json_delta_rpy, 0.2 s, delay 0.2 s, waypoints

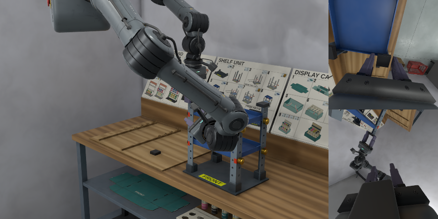R 312 -283 340, -2 100 0, -73 -1 -68, 38. L 418 21 313, 0 -1 -100, -91 -42 0, 48. Base. Camera -137 -1520 754, 26 92 -28, 96 -28 -1

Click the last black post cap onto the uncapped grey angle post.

{"right": {"position": {"x": -0.3, "y": -0.3, "z": 0.0}, "rotation": {"roll": -0.1, "pitch": -0.4, "yaw": 0.0}}, "left": {"position": {"x": -0.2, "y": -0.3, "z": 30.0}, "rotation": {"roll": 0.3, "pitch": -0.1, "yaw": 0.0}}, "base": {"forward": 0.3, "left": -0.2, "turn_left": 0.0}}
